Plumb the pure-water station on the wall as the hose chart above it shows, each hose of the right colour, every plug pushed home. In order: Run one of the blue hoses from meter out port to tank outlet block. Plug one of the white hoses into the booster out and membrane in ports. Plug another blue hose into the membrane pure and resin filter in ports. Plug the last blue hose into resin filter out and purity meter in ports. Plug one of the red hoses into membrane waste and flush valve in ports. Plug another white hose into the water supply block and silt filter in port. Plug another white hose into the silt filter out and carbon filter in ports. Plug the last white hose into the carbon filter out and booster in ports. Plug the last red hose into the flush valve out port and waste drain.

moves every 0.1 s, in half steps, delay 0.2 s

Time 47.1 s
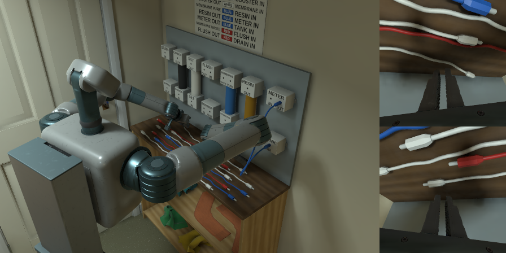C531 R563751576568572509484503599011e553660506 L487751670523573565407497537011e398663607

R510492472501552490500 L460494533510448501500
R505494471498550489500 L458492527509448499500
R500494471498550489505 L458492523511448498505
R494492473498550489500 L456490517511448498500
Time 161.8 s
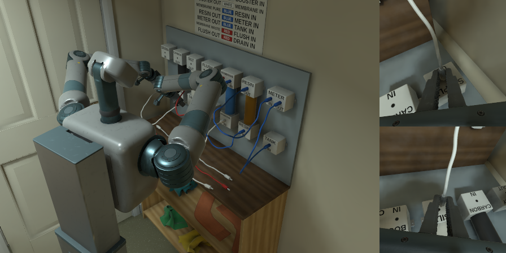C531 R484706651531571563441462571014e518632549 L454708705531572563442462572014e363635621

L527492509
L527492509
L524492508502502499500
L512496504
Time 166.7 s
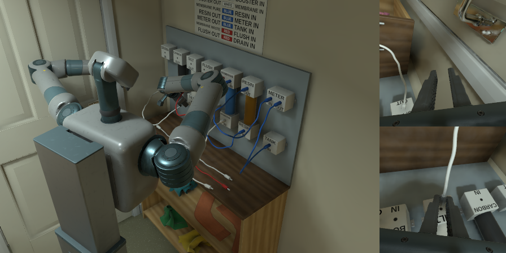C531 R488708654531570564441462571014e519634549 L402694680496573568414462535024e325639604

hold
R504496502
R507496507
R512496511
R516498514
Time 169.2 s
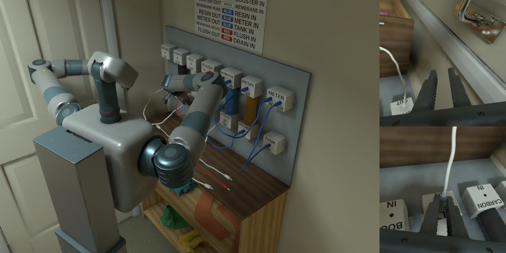C531 R493708658531571563441463571014e519636549 L402693680496573569414462535024e325639604

R531494511503502498500
R511496502502500499500
R499498498500500500500
R493500497500500500500
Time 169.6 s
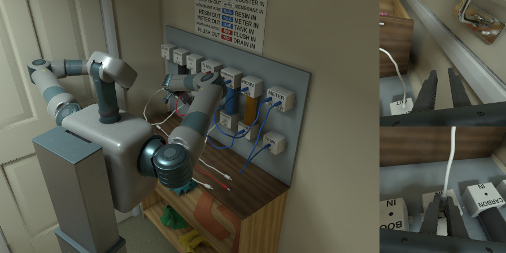C531 R493708659531571563441463571014e520636549 L402693680496573568414462535024e325639605

R492500495
hold
hold
hold
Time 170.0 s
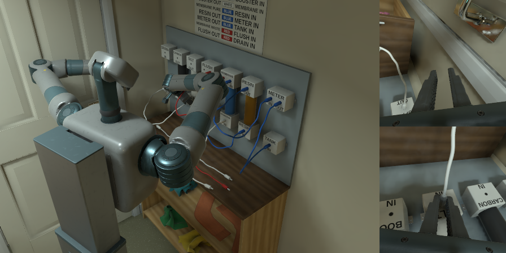C531 R493708659531571563441463571014e520636549 L403694680496573568414462536024e325639605

R501498497
R503496498500500500510
R504496499
hold
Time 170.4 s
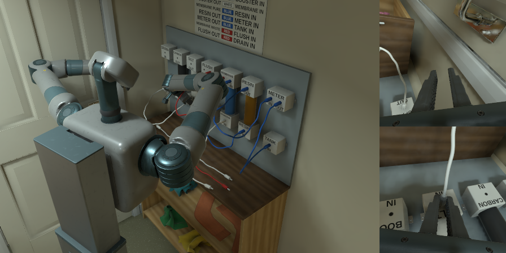C531 R493708659531571563441463572014e519636549 L402693680496573568414462536024e325639604

hold
hold
hold
hold
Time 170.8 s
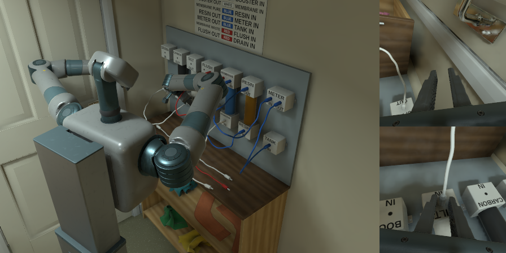C531 R494708659531571563441463572024e519636549 L402693680496573568414462535024e325639604

R499488491
R498478482
R492468462500504500500 L500500493502496499500
R484464439498508501500 L500504488501494497500
R474470409496518501500 L498510482502488496500
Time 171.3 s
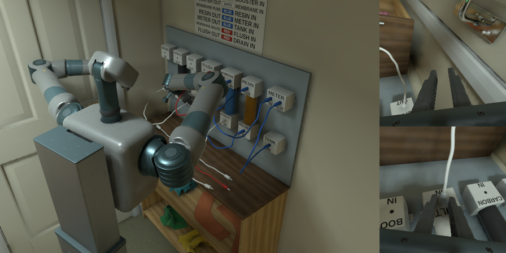C531 R493705657532571563441463572024e520633548 L402694680496573569414462535024e325639604

R464480385494526502497e487452492 L496514479503484493497
R454492367491532501500 L494520476502478492500
R451498358490536499500 L493524471502476492500
R448500355488538500500 L493526471502476492500e514498510
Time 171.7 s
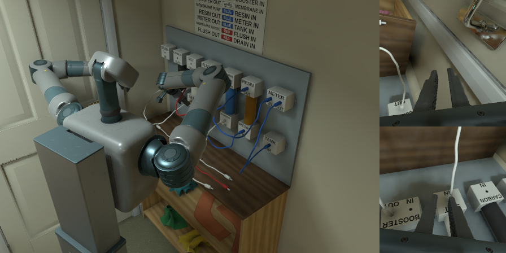C531 R488702642538573557450464579021e520625546 L402696677493572569411465528021e326640605

R449502352488538500500 L493524471502476492500e517496511
R449502352488538500500 L495524470502478492500
R452506352488536500500 L494526468502476492500
R468516356488538500500 L495532467502476492500
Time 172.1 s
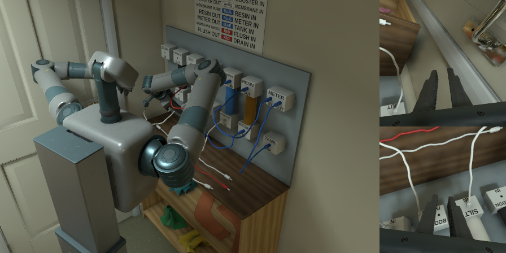C531 R480702619547576545467468589021e515620546 L401700673487572568406469515021e328640606

R488528360488540500500 L499538465501474490500
R516546363488544500500 L503544465502474489500
R540560367487546502500 L506550465502472489500
R553568368486548500500 L507556462502470489500
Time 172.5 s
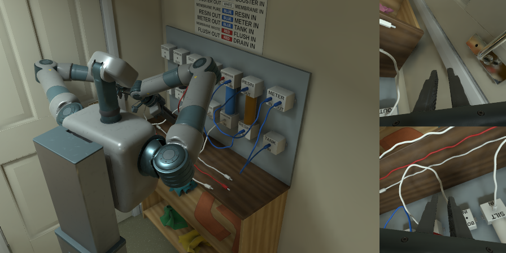C531 R476706597555578530486473595021e512620547 L400707668482572567403474502021e331641609

R557572368484550501500 L508560461502468489500
R553572365484550501500 L509562458502468489500
R549572363485552503500e542552499 L509562458502468489500e547514529
R544572362487552502500 L509562456501468487500e551516527
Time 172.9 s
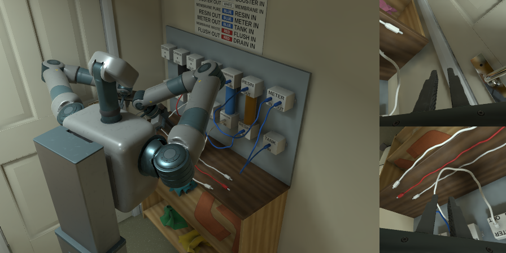C531 R485717577559580509512481597021e518627547 L401716663475572564403480485021e337643613

R538572361487552502500 L509564456501468487500e551518527
R534570361484552501500 L511564455503468486500
R529568362484552501500 L510566453501468487500
R523566366484552501500 L512566452501468487500
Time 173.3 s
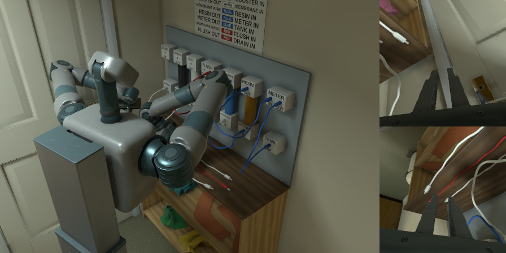C531 R491729555558580487539487591021e525635547 L403727656469573560406488467021e345646617

R519564371487550502500 L514566452502468489500
R519558385487546502500 L522562460502468489500
R527552409488542500500 L529558471502472489500
R545542452491534501500 L546546497502478492500
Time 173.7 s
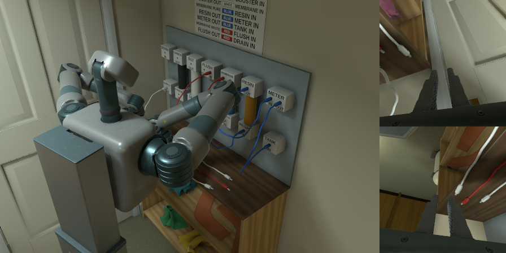C531 R495739535551579465562494578021e534646544 L405738649464575556413494451021e353651620

R563530495494524502500 L561534520501484494500
R582520535496516501500 L576522544e585510521
R596514559497510502500 L586516559501494497500e590504520
R602510572498506501500 L591512567501496497500
